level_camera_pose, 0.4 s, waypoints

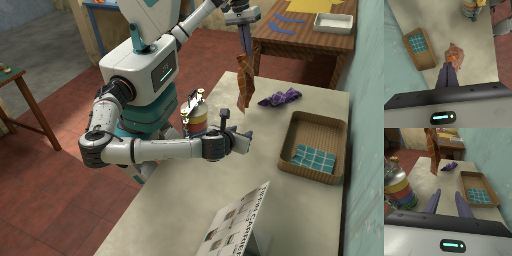R 133 634 680, 43 51 75, 86 2 -50, 46. L 194 502 1008, 20 97 -17, -78 26 56, 3. Base. Camera 855, -4 66 75, 100 6 0
R533658420543551575586502450046 L549625502520597483422526556003 B500500500

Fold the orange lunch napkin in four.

R538660428543540581588501452043 L555613498526594477428535560000
